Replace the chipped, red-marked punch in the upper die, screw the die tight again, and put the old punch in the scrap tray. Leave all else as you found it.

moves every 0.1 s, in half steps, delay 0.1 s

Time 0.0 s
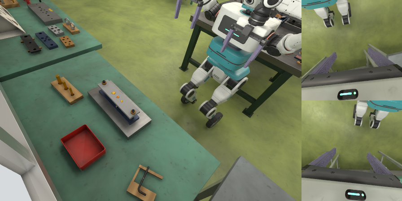C550 R565605492500600500558500418128e574551565 L616609416500600500558500418128e688554396

hold
B502500500
B508500500
B516500501
B524500501
B531500501
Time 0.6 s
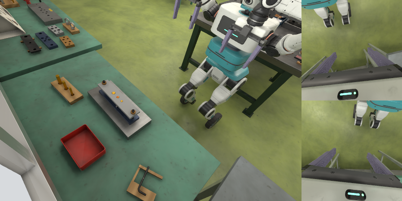C550 R561605489500600500558500419128e571551563 L613609413500600500558500419128e685554394

B537500502
B544500502
B550500502
B555500503
B559500503
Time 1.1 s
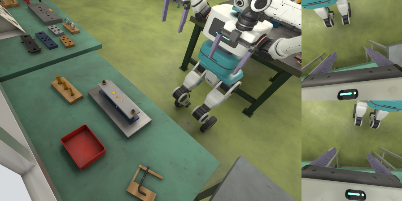C550 R542605474500600500559500419128e552551550 L594609399500600500559500419128e668554382

B563500503
B566501503
B568501503
B569500503
B569500503
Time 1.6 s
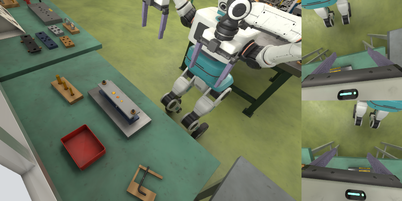C550 R513605451500600500559500420128e523551527 L566609376500600500560500420128e641554361

B569500503
B567500503
B565500504
B562500503
B558500503
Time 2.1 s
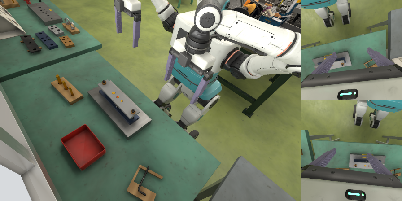C550 R483605428500600500561500420128e492551503 L537609353500600500561500421128e612554338

B553500502
B548500502
B542501502
B535501502
B528500501
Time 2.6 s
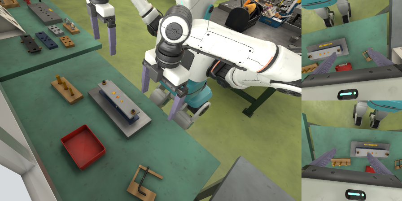C550 R461605410500600500561500421128e469551485 L516609336500600500561500421128e590554321

B521499501
B514500501
B507500500
hold
hold
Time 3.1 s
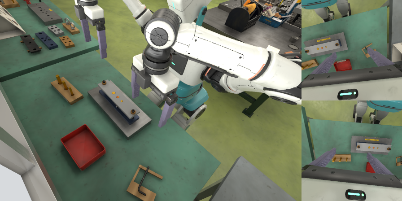C550 R454605404500600500561500421128e460551478 L510609331500600500561500421128e582554315

hold
hold
hold
hold
R509508471476500481460 L501508490497470503460
R517514440450500461460 L502518478493438504460
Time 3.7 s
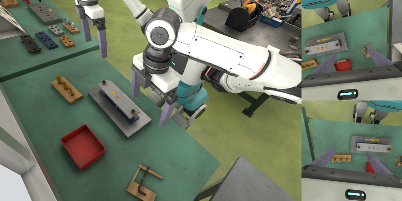C550 R455605404502600498561497421128e460551478 L510609331499600500564500423128e582554315

R519514424435500448460e454582560 L501522473490420508460e522486510
R523510419429500445500e458594561 L503524472491410510500
R522504423431500447460e463598555 L505524470492408515460e521502497
R517500432438500453460e471590540 L502526468492408515460e517516484
R510500451453502465460 L502526468494408517460e514514485
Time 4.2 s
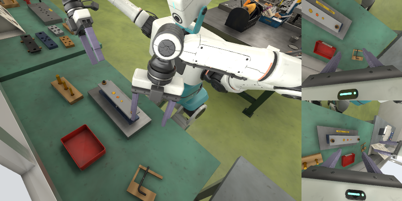C550 R461608384545570444543428445075e449573492 L511615323494599489600505493088e588552316

R505500470469502476460 L504524468495408519460e516518486
R504498484485500488479 L504524468497408522500e518516488
L502526469498408524460e516518486
L504524470497410526474e516516487
L504524470499410529500e516518487
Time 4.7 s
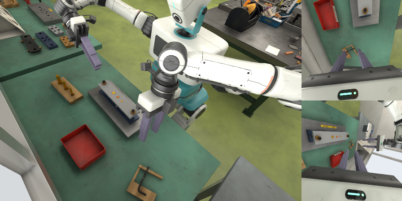C550 R462608378553550432531413461024e446584496 L511623314489597478566524571048e591557312

L504524470500410531500e516520487
L504524468502412533500e516518487
L504524468502412533500e513524483
L504524470503412536500
L502524469505414538500
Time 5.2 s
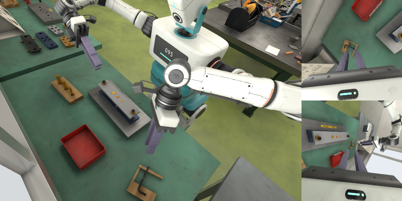C550 R462608378553550432531413460024e446583496 L512629306483593467482530594025e596563308

L504524470506416541500e513524489
L504532468506416543500e513534483
L502542469506420543500
L500560477505444530500
L500572485504470517500e493544480
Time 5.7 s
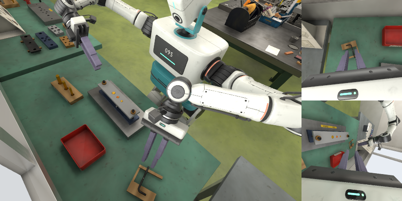C550 R462608378553550432531413460024e446584496 L513639297478587456415505552025e599570304

L498562491e494540482
L499542496500498502500
L500518500
L500504500500500500500
hold
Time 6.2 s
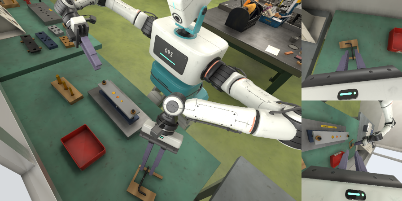C550 R462608378553550432531413460024e446584496 L513651295477587455411500545025e597577301

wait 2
L499522498
L497546495e488526491
L497550495e491534487
L497542497e490526491
L498532500e491514496
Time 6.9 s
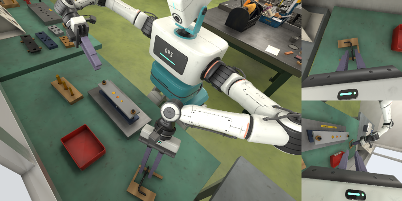C550 R462608378553550432531414460024e446584496 L512659295478587455410500545025e596582299

L500524500500500500476e495510497
L502514500
L500506500
L500502500
hold
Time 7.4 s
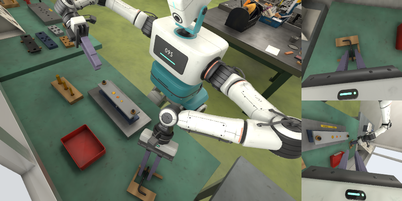C550 R462608378553550432531414460024e446584496 L512664294478587455410500545025e594584298

hold
hold
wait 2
R503504495 L500462500
R507506489 L500420502
R508504494 L496398507502506499500
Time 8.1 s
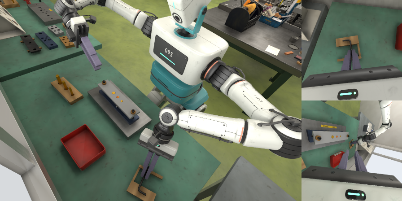C550 R462608377553550432531413460024e446584495 L512661294478587455411500545006e595584298

R502502499 L489396518507516496500e517462515
L473412549515542491500
L456434577523566491500
L448460590526580496500
L445476595524588504500
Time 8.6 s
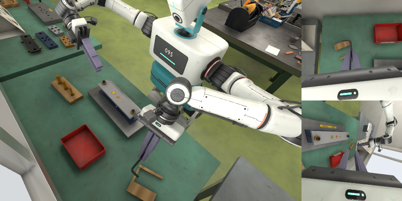C550 R463609376553550432531413460024e446584495 L506636305471592473428498569006e598576301

L444480597521590514500
L444480597519588521500e482522491
L446480598517586529500e482528489
L446478598515582539500e478536488
L447476596513578547500
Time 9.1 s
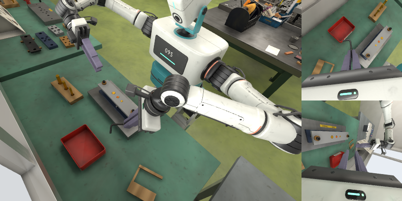C550 R463609376553550432531414460024e446584495 L491630332456587522505477597006e593581299

L447474594511574552500
L451476587510564556500
L456478576509554556500
L467482556505538545500
L480488538504522532500
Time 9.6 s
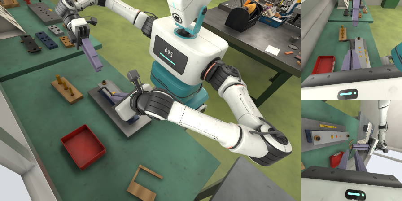C550 R463609376553550432531414460024e446584495 L477623356448559562571490570006e584595296

L491494520502510517500
L499498506
L500500500
L500500498500500500500
hold
hold
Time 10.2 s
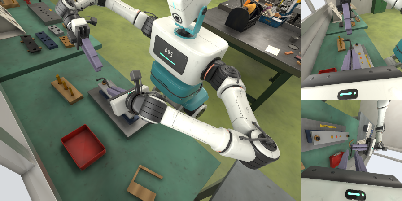C550 R463609376553550432531413460024e446584495 L475621361447550568579500562006e582600296

R515514481
R528528464
R534532457
R533530459
R525524467
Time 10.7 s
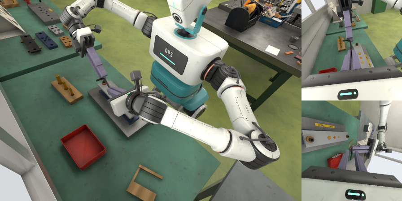C550 R469614369553550432531414460024e444584490 L475621361447550568579500562006e582600296

R518516478e497494481
R509508490
hold
R500500500
R500500500500500500476
R500500498
hold
